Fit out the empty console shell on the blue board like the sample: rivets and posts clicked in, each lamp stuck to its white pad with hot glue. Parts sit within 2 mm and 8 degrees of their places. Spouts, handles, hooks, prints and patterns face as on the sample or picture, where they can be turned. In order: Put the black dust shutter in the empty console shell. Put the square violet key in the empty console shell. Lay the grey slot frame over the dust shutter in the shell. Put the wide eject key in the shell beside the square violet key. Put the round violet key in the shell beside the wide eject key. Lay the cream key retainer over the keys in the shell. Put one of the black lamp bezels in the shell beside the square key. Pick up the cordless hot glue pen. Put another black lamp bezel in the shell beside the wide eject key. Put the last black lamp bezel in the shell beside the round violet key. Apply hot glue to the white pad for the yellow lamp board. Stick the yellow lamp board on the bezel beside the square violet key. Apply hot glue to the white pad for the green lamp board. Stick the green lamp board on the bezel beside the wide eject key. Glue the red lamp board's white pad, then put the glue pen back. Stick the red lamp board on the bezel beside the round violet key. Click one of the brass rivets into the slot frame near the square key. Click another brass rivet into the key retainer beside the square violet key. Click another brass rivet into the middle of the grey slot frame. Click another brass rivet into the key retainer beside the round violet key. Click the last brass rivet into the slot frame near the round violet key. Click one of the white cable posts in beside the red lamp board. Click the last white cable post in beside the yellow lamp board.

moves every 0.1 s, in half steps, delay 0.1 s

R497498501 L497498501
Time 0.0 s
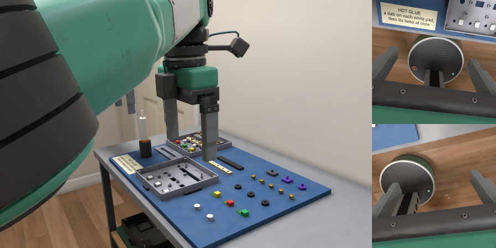C516 R501545377500600500548500412110e475504288 L453553484499600500549501413110e391510551

B505500500
B516500500
B529500500
B535500500
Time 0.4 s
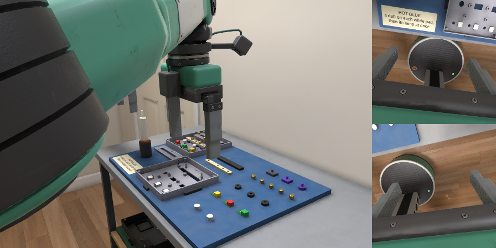C516 R505544379500600500548500412110e481504291 L457553486499600500549501413110e396510554

B533500500
B523500500
hold
hold
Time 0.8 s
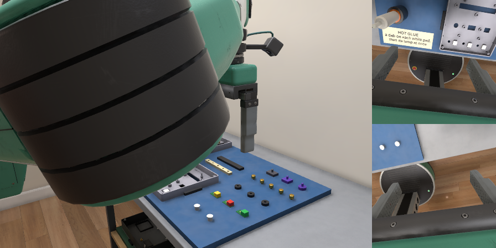C516 R516545385499600500548500412110e490504295 L468554492498600500549501413110e405510559

hold
hold
hold
hold
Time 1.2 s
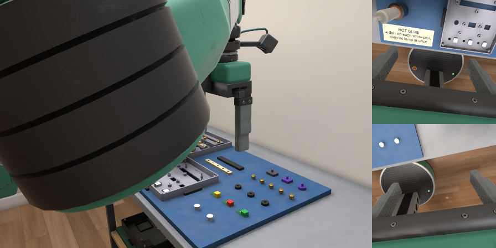C516 R514545384500600500548500412110e489504295 L467553492499600500549501413110e404510559

hold
hold
hold
hold
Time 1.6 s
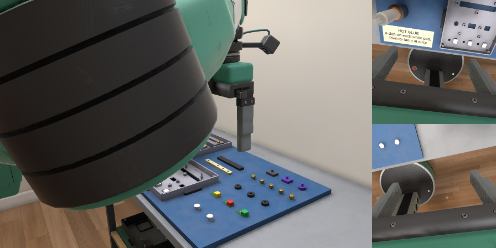C516 R514545384500600500548500412110e489504295 L466553492499600500549501413110e404510559

R508508514500508500460 L512510503500490500460
R520518530500518500460 L530520504500476500460
R536530550500530500460 L553534505500460500460
R545538565500538500460 L570546506500448500460
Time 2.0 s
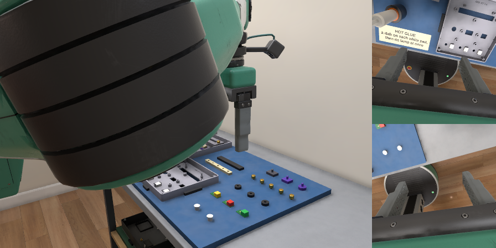C516 R519549390500600500537500407070e493502301 L473557492499600500563501422064e408512557

R550544573500544500465e548478574 L578554508500440500468
R553546577501546498500e546480580 L583554508499436497500
R553546577499546497500 L583554508499436497500
R553548577501548498500 L584554507501436498500
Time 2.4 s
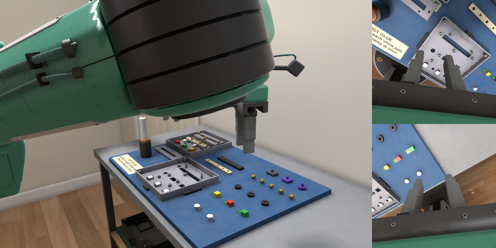C516 R530559406499600499505499400035e503499317 L491569494498600499591501458032e418517551

R555546578501548498500 L584554507501436498500e552520458
R555546578501546498500 L584554507501436498500e551526455
R555546578501546498500 L585554509501436498500e551528451
R555546578501546498500 L584556507499438497500
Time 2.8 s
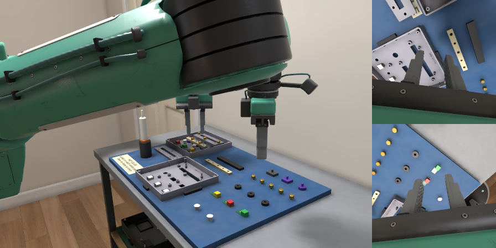C516 R542570422499600499471499404035e511500335 L509581495498600500600502503032e429522542

R553548577501546498500e527516598 L581558507500442496500
R553546577501546498500 L577558507501444498500
R555546578501548498500 L562558505501450498500
R556546576501546498500 L542556503501460498500
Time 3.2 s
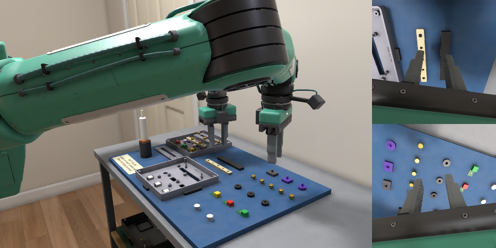C516 R554581439499600500440499420035e516504356 L525594497498600500590501543032e439529530

R553546577501542498500 L523544504501478498500
R550548573501540498500 L508530502501492498500
R542550563500538496500 L500512500
R532546548500534496500
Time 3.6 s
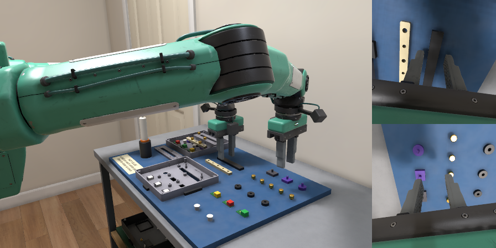C516 R565592454499600499419499441035e517513376 L529602497499600500585501552032e441534526

R521536528501522498500
R509528512
R501514503501502498500 L498498499
hold
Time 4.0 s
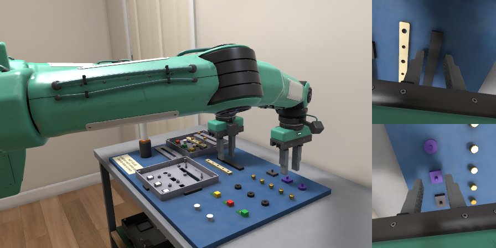C516 R568599458500600500414500449035e516519383 L529602497499600500586500552032e441533526

hold
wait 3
L496498500
R496494500 L495496501
hold
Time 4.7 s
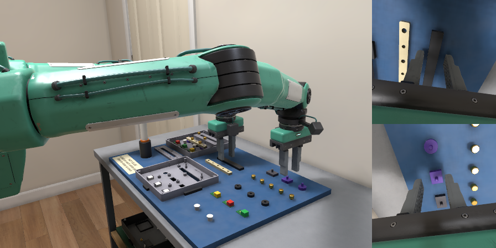C516 R568599458500600500414500449035e516518383 L528602497499600500586500552032e441533526

hold
R498498499
hold
R496502500 L497502498
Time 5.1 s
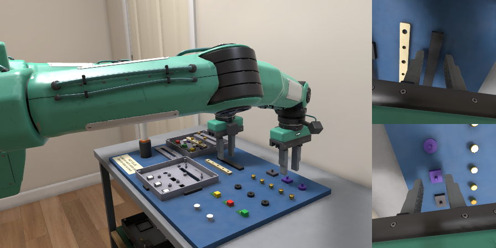C516 R568598458500600500414500449035e516518383 L528601497499600500586500552032e441533526

R492510502 L498510496498500499500
R490518501501500503500 L498514496
R493522500 L498514499
R497522501500500500500 L497508501
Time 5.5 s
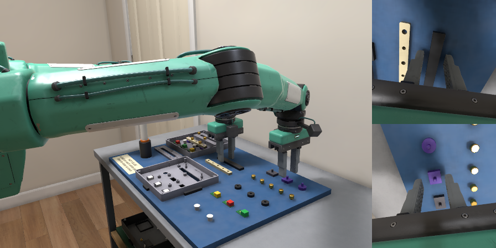C516 R567601458499600500414499449035e516520383 L528604497500600500586500552032e441535526

R497520501
R497512498
R497504498
hold
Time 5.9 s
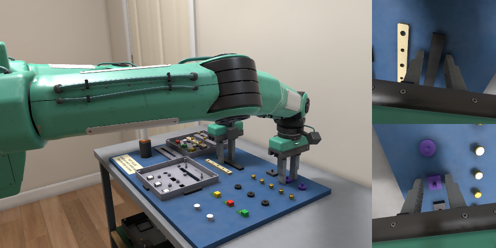C516 R567605458499600500414499449035e516522384 L528605497500600500586500552032e441535526

R497498501500500500465 L497498501500500500468
hold
hold
hold
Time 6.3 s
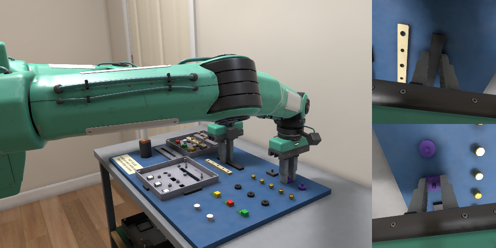C516 R567605458499600500414499449020e516522384 L528605497500600500586501552017e441535526

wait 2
L498482499
L495462497
L483444493e496470511
L470436488e491464520
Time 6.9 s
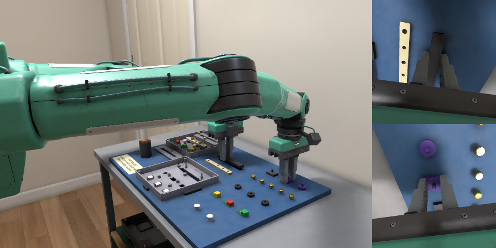C516 R567605458499600500414499449020e516522384 L528600496500600500586500552017e440532528

L448450475e479472532
Re496500511 L424472463
L412488456
L410496455
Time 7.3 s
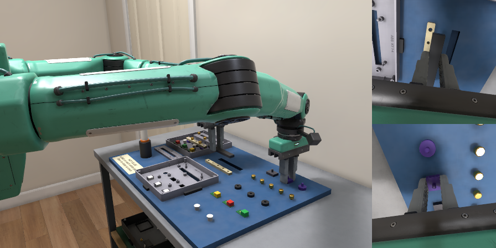C516 R567605458499600500414499449020e516521384 L516591490500600500586500552017e434527537

L412508456
L419518460
L439536470
L463548481499502502500
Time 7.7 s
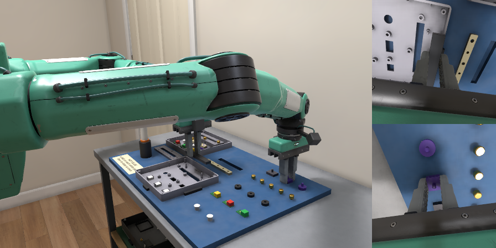C516 R567605458499600500414499449020e516521384 L499594482500600500586500552017e428530542

L483542490
L493530496e502510497
L498514499e501502498
hold
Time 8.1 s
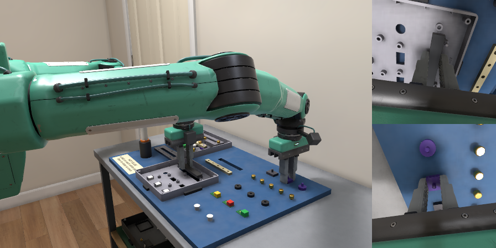C516 R567605458499600500414499449020e516521384 L495602480499600500586501551017e428532542

hold
hold
L498500499
L498504499502498501500
L496508500
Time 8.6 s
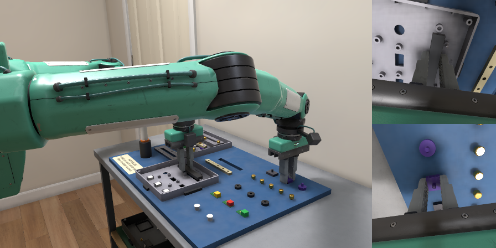C516 R567605458499600500414499449020e516521384 L496603480499600500586501551017e428533542

L497508501
L498506499501500498500
L498502499
hold
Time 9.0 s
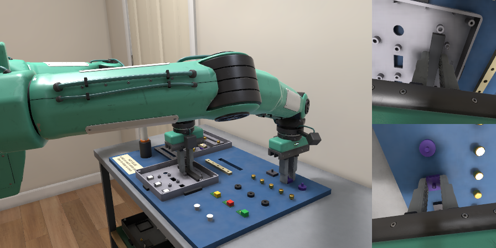C516 R567605458499600500414499449020e516521384 L495604480500600500585500552017e428533542

hold
L497500501500500500510
L497500501500500500505
hold
